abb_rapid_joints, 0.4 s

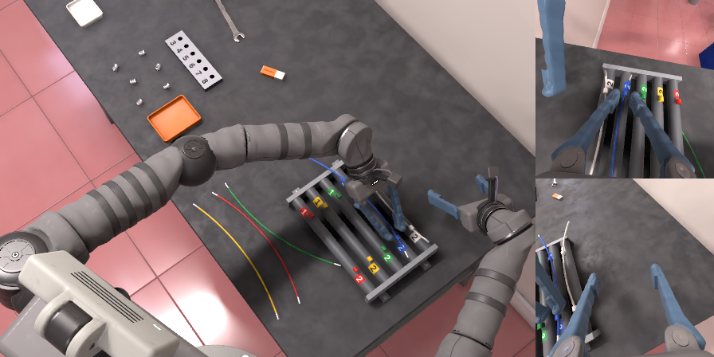R joints 53 35 -40 59 -116 76 -72, 738 -270 78, 41 57 -71, 80 -60 -2, 100. L joints 77 -7 -99 36 -68 72 -101, 587 -197 59, -21 -64 -73, -95 31 0, 20. Camera 39 -349 1539, 30 28 -91, 58 -81 -6
T_ROB_R: MoveAbsJ [52.9,35.4,-39.9,58.8,-115.6,75.7,-72.0], vmax, fine, tool0;
T_ROB_R: g_MoveTo 100.2;
T_ROB_L: MoveAbsJ [76.8,-7.0,-99.3,36.4,-67.9,72.1,-100.8], vmax, fine, tool0;
T_ROB_L: g_MoveTo 20.2;

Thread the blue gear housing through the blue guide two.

T_ROB_L: MoveAbsJ [84.8,-1.7,-98.0,46.8,-67.9,74.0,-93.8], vmax, fine, tool0;
T_ROB_L: g_MoveTo 52.0;
